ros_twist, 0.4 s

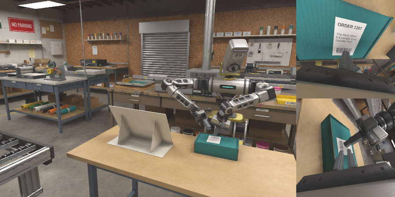R 422 -79 123, 68 63 -37, 47 1 88, 12. L 474 -28 104, -24 -27 -93, 1 -96 28, 0. Base. Camera 1789 98 638, -88 -41 -23, -42 91 0

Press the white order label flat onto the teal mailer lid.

right_twist: {linear: {x: 0.000, y: 0.000, z: 0.000}, angular: {x: 0.00, y: 0.00, z: 0.00}}
right_gripper: {position: 0.012}
left_twist: {linear: {x: -0.016, y: -0.002, z: -0.047}, angular: {x: 0.00, y: 0.07, z: -0.02}}
left_gripper: {position: 0.000}
cmd_vel: {linear: {x: 0.000, y: 0.000}, angular: {z: 0.000}}
